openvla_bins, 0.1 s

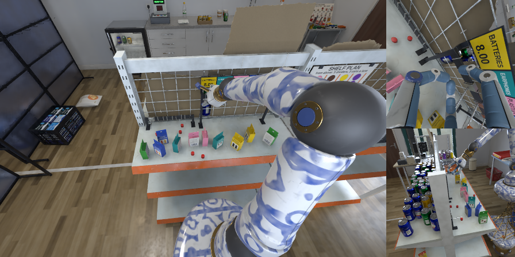R 86 -142 752, -14 -5 99, 81 -58 8, 16, tips 0 -10 133, 23 13 147, -9 6 132. Base. Camera 681, 0 -68 -73

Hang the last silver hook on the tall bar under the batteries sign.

108 133 132 125 129 128 28 128 128 128 128 128 128 128 128 128 128 128 128
